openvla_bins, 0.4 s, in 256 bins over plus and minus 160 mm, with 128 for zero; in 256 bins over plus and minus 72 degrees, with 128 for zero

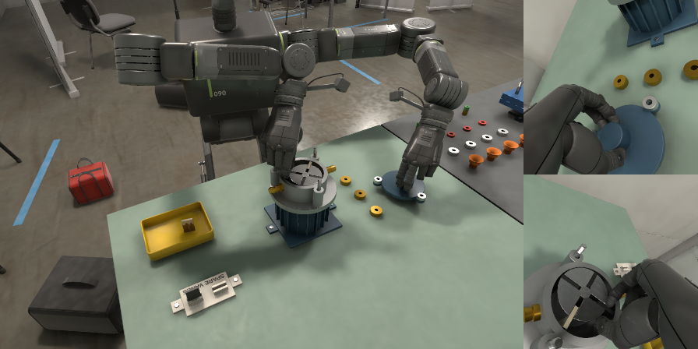R 57 -10 735, 3 78 62, -29 60 -74, 5, tips 17 32 124, 16 61 124, 7 44 69, -10 42 62, -22 39 57. L 361 12 842, 5 76 65, 54 -56 62, 28, tips 15 -25 124, 24 -68 125, 5 -68 125, -10 -43 56, -22 -42 51. Base. Camera 1417, -5 -76 -65

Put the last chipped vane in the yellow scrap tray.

127 125 126 128 128 128 0 128 135 127 129 121 127 128 128 127 128 127 127 129 128 127 128 128 128 128 128 128 34 128 128 128 128 128 128 128 128 128 128 128 128 128 128 128 128 128 128
